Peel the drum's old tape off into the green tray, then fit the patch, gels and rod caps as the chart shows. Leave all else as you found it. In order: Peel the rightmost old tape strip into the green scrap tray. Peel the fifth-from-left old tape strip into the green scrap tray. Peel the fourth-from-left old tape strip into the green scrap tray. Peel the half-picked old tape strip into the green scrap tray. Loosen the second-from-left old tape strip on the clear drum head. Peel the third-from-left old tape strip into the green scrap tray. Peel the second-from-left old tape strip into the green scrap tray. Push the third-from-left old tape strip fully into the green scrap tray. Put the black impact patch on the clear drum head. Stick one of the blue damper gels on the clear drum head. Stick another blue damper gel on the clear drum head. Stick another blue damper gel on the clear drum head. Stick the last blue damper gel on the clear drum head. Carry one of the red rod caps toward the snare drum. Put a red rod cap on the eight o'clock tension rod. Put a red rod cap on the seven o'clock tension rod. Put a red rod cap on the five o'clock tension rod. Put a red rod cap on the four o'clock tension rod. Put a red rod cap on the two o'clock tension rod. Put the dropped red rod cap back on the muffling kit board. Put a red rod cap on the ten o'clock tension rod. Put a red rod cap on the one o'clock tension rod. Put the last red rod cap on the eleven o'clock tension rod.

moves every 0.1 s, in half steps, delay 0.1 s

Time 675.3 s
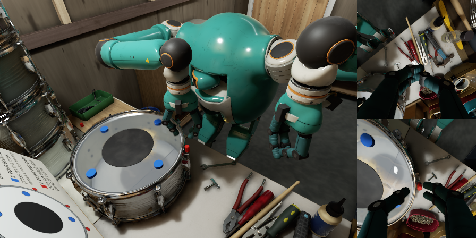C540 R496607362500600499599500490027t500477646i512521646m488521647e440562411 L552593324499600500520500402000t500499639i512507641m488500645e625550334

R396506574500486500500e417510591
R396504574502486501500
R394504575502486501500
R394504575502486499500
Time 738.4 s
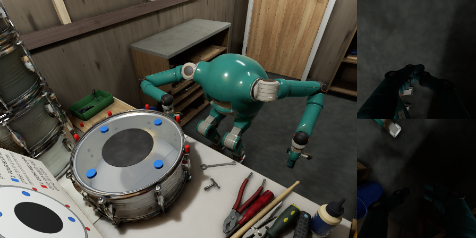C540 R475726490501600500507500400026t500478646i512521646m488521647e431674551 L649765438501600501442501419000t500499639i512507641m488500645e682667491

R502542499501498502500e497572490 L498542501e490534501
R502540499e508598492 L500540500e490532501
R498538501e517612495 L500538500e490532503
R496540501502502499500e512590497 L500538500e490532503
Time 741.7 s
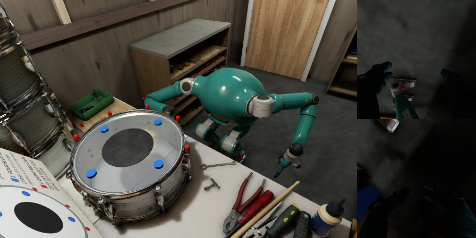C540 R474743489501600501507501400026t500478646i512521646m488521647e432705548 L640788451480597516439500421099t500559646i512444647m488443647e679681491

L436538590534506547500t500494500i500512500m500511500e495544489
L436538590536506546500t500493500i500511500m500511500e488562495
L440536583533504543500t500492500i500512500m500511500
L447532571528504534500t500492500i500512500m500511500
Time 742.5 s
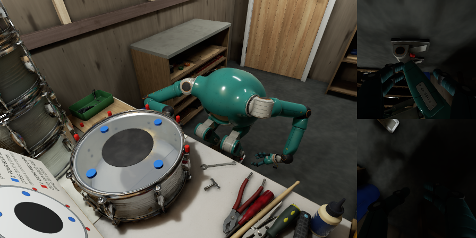C540 R474743489501600501507501400026t500478646i512521646m488521647e432705548 L617802483442564550435500424058t500542646i512468647m488466647e674701489

L477526521t500499499i500503499m500503499
L481522515t500490498i500510498m500510498
L489512507t500495500i500501500m500501500
Lt500490498i500505499m500506499
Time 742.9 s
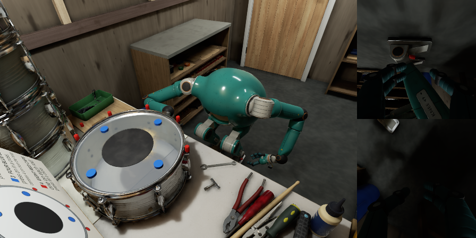C540 R474743489501600501507501400026t500478646i512521646m488521647e432705548 L612807487442564551434500425043t500533645i512474646m488473646e671706490

L500500500t500499501i500496501m500496501
hold
hold
Lt500502500i500497500
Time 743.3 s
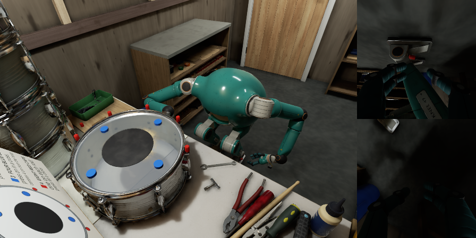C540 R474743489501600501507501400026t500478646i512521646m488521647e432705548 L612807487442564551434500425042t500530646i512471647m488471647e671707490

Lt500509502i500490502m500491502
Lt500522504i500476504m500476504
Lt500534502i500468502m500465501
Lt500536497i500470498m500467497
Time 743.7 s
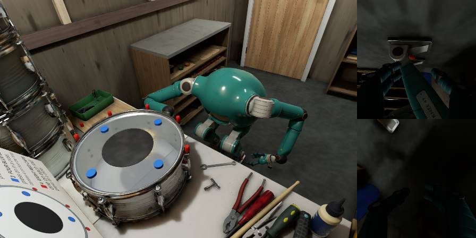C540 R474743489501600501507501400026t500478646i512521646m488521647e432705548 L612807487442564551434500425073t500545649i512455650m488455650e671707490

Lt500523496i500477496m500477496
Lt500512497
hold
hold
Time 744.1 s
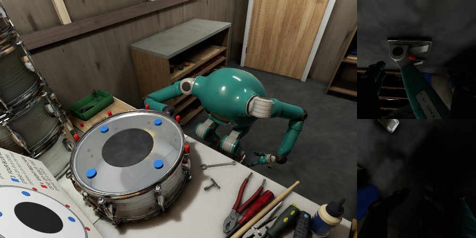C540 R474743489501600501507501400026t500478646i512521646m488521647e432705548 L612807487442564551434500424126t500575646i512427647m488426647e671707490

L498502501498504499500t500494500i500506500m500506500
L494502502497512497500t500488500i500512500m500512500
L488504503496520495500i500511500m500511500
L485506504494526493500t500491499i500510499m500510499e499514480
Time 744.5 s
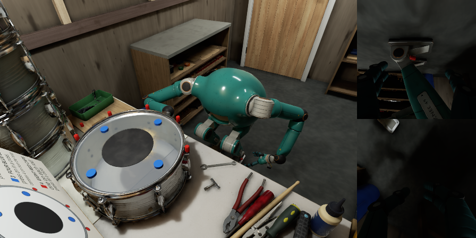C540 R474743489501600501507501400026t500478646i512521646m488521647e432705548 L611807488446566553430500429114t500567646i512436647m488435647e671707489

L483506507492530494500t500493499i500511499m500510499
L483506507492532494500t500494500i500511500m500511500
L483508505492530494500t500494500i500512500m500512500
L483506507492528494500t500493500i500513500m500512500
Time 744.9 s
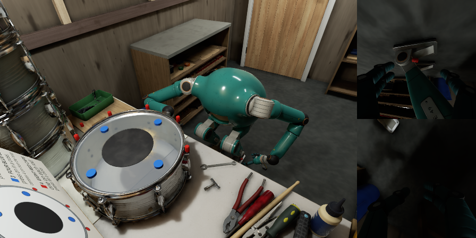C540 R474743489501600501507501400026t500478646i512521646m488521647e432704548 L608809489462571559416500446093t500558646i512448647m488447647e671710484

L489504505495522495500t500492500i500512500m500512500
L492504502495514497500t500492500i500512500m500512500
L496502501498508499500t500491500i500512500m500512500
Lt500491500i500512500m500512500
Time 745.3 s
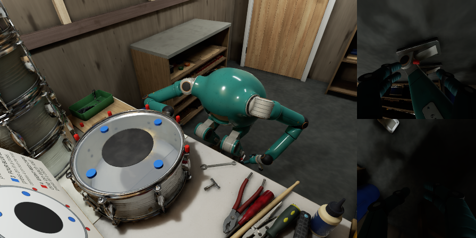C540 R474743489501600501507501400026t500478646i512521646m488521647e432704548 L606810490472575560409500459069t500549646i512463647m488462647e670714480

Lt500491500i500512500m500512500
Lt500490500i500505500m500506500
Lt500488500i500505500m500505500
Lt500488500m500504500
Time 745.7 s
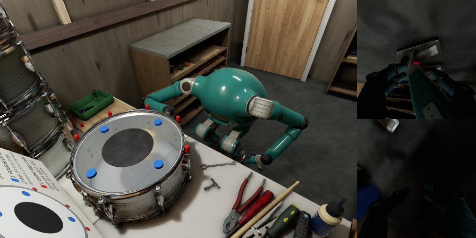C540 R474743489501600501507501400026t500478646i512521646m488521647e432704548 L606810490473575561409500459044t500536646i512474647m488473647e670714479

Li500501500m500501500
Lt500493498i500507498m500508498
Lt500496500i500501500m500501500
Lt500493498i500505499m500505499
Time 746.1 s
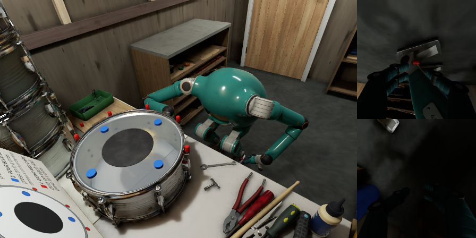C540 R474743489501600501507501400026t500478646i512521646m488521647e432704548 L606810490473575561409500459029t500526645i512479646m488479646e670714479

Lt500485495i500510497m500510497
Lt500500501i500498501m500498501
Lt500504502
L498500501i500493502e507496473
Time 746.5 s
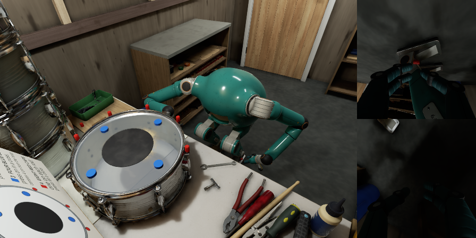C540 R474743489501600501507501400026t500478646i512521646m488521647e432704548 L606810490473575561409500459020t500519644i512482645m488482645e670714479

L498500499e514492444
Lm500499500e513490428
L499500498e511488428
L498502499499500502500e505492426
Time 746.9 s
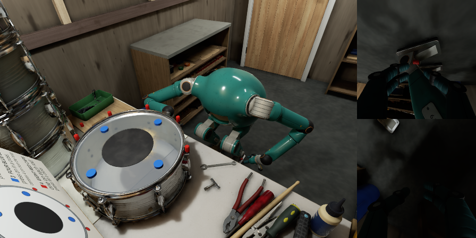C540 R474743489501600501507501400026t500478646i512521646m488521647e432704548 L606810491473575561409500459029t500524645i512477647m488477647e672712469

L498502499e501492427
Le495494431
L498500501500502500500e491500444
L497502503499506496500e491508474
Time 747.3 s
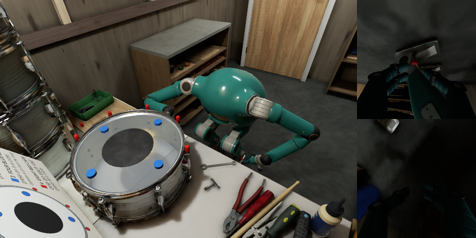C540 R474743489501600501507501400026t500478646i512521646m488521647e432705548 L606810491473575561409500460029t500524645i512477647m488477647e671711451

L492506508496510493500e489518497
L487512514492514488500
L486516516491520484500
L482516517489522482500
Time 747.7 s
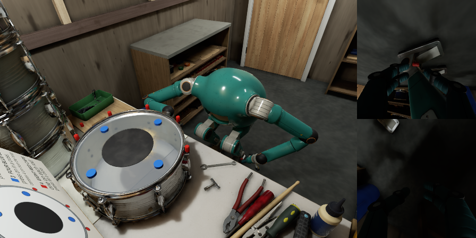C540 R474743489501600501507501400026t500478646i512521646m488521647e432705548 L604812493483578560406505467029t500524645i512477647m488477647e669714452

L481516520489524482500e467550507
L482516519489522482500e462550506
L485514514488520487500
L491510511491514490500
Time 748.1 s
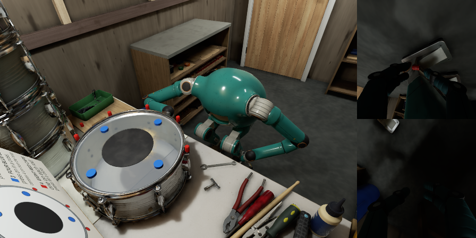C540 R474743489501600501507501400026t500478646i512521646m488521647e432705548 L601816497505585553402515485029t500524645i512477647m488477647e660727455

L494506508494510493500
hold
hold
hold
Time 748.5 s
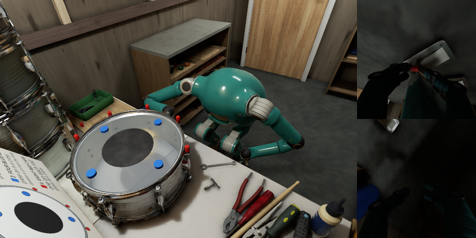C540 R474743489501600501507501400026t500478646i512521646m488521647e432705548 L600817498509586550402517489029t500524645i512477647m488477647e658730456

hold
L501502504
L501504504
hold
L500500500
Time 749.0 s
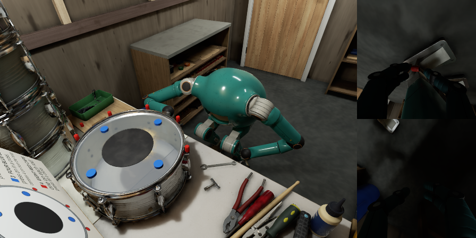C540 R474743489501600501507501400026t500478646i512521646m488521647e432705548 L600817499509586550402517489029t500524645i512477647m488477647e658730456

hold
hold
hold
R500496500
R500490500e501488502 Le496496501
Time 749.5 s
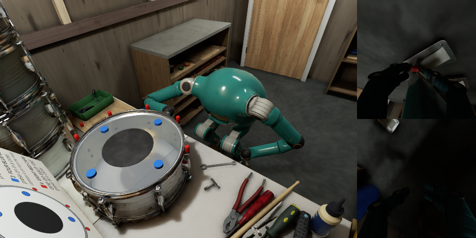C540 R474743489501600501507501400026t500478646i512521646m488521647e432705548 L600817499509586550402517489029t500524645i512477647m488477647e658730456

R500486500e501482502 L500502500
R500480500e501478502 Le495492504
R500476500e501476502 L500502500e493492504
R500470500e501470502 Le493488504
